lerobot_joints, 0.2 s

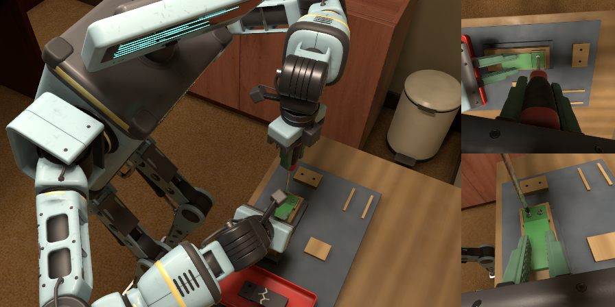R joints 108 55 -77 117 -67 50 -38, 465 -88 931, 2 79 -61, 100 -1 2, 20. L joints 143 7 -84 85 -69 100 -115, 458 -29 1055, 0 0 -100, 28 96 0, 29. Torso joints 341. Base. Camera 652 -632 1821, -31 56 -77, 88 48 0
{"right_j1.pos": 108.3, "right_j2.pos": 54.7, "right_j3.pos": -76.5, "right_j4.pos": 116.9, "right_j5.pos": -67.0, "right_j6.pos": 50.3, "right_j7.pos": -38.2, "right_grip.pos": 18, "left_j1.pos": 143.0, "left_j2.pos": 7.1, "left_j3.pos": -83.5, "left_j4.pos": 85.3, "left_j5.pos": -69.3, "left_j6.pos": 100.2, "left_j7.pos": -114.7, "left_grip.pos": 26, "t1.pos": 341.1, "forward.pos": 0.0, "left.pos": 0.0, "turn_left.pos": 0.0}

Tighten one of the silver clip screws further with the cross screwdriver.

{"right_j1.pos": 108.3, "right_j2.pos": 54.6, "right_j3.pos": -76.7, "right_j4.pos": 116.9, "right_j5.pos": -67.2, "right_j6.pos": 50.5, "right_j7.pos": -38.0, "right_grip.pos": 18, "left_j1.pos": 145.3, "left_j2.pos": 7.2, "left_j3.pos": -86.0, "left_j4.pos": 84.8, "left_j5.pos": -67.1, "left_j6.pos": 98.5, "left_j7.pos": -93.8, "left_grip.pos": 0, "t1.pos": 340.8, "forward.pos": 0.0, "left.pos": 0.2, "turn_left.pos": 0.0}
